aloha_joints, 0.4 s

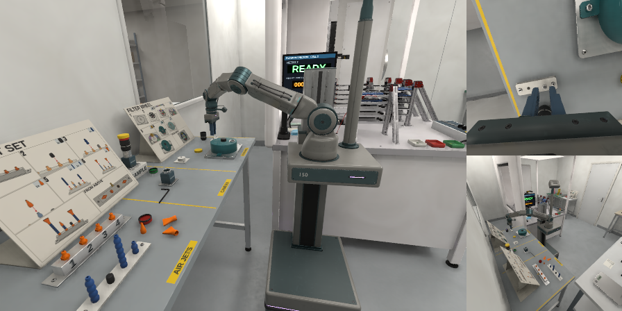R joints 95 62 -50 65 46 72 -45, -247 -574 51, 1 0 -100, 99 -13 1, 18. Torso joints 514. Base. Camera 1064 -142 420, -91 -22 -35, -22 98 -5
[1.652, 1.081, -0.874, 1.143, 0.806, 1.251, -0.780, 0.17, 0.514, 0.000, 0.000, 0.000]

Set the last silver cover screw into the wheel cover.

[1.653, 1.095, -0.862, 1.153, 0.813, 1.225, -0.788, 0.17, 0.514, 0.000, 0.000, -0.001]
